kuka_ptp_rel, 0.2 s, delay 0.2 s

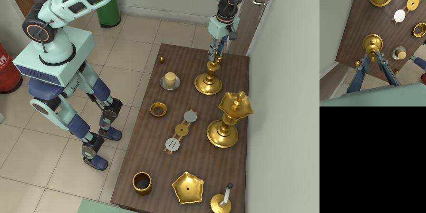R joints -16 56 11 51 -9 74 66, 646 241 206, 0 0 -100, -65 -76 0, 26. Torso joints 406. Base. Camera 675 -526 932, -19 51 -84, 94 34 -1

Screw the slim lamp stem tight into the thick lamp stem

PTP_REL {A1 -1.86, A2 0.26, A3 -4.35, A4 -0.83, A5 3.88, A6 0.62, A7 20.47}
GRIP(19.2)
